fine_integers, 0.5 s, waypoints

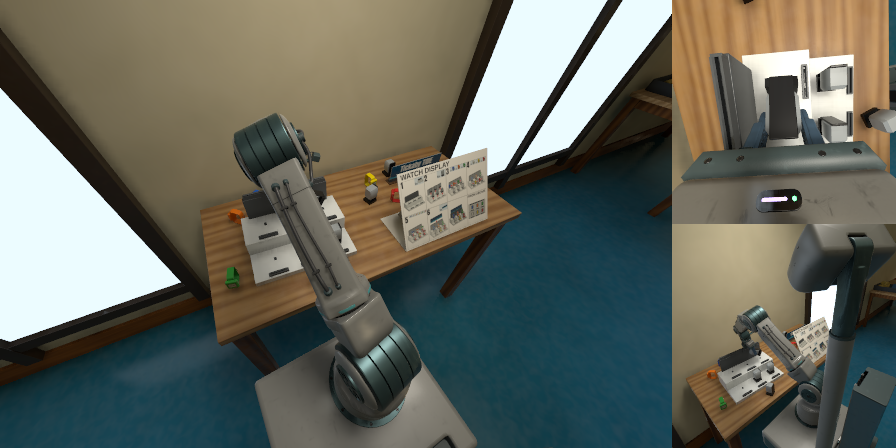R 640 -119 180, -4 -30 -95, -99 12 1, 41. Base. Camera -7 113 787, 59 -32 -74, -47 -88 0
64024,-11906,17979,19246,-21607,2885,4135,0,0,0

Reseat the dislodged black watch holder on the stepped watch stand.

64650,-16638,18908,22961,-25913,-5873,3062,-16,-1,2
